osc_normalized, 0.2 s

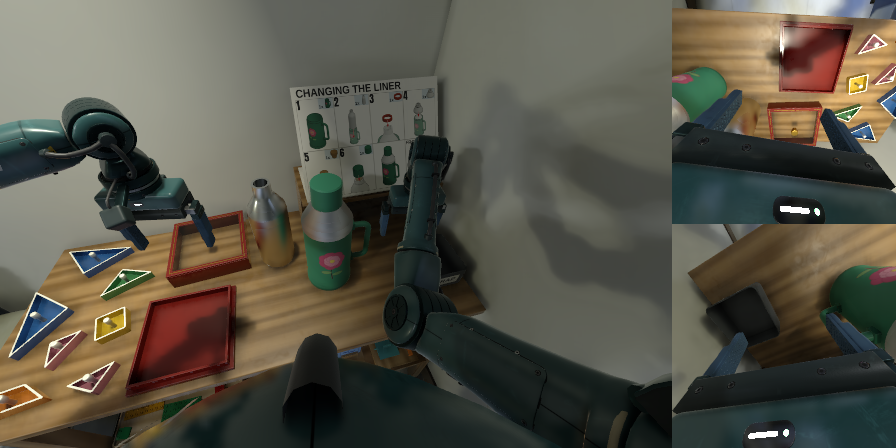R 538 -208 224, 0 0 -100, 0 100 0, 110. L 434 266 331, 0 0 -100, 0 100 0, 110. Base. Camera 111 -5 678, 71 -4 -71, -6 -100 0

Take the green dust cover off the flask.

[0.000, 0.000, 0.000, 0.000, 0.000, 0.000, -1.00, 0.000, 0.000, 0.000, 0.000, 0.000, 0.000, -1.00, 0.058, 0.087, -0.023]
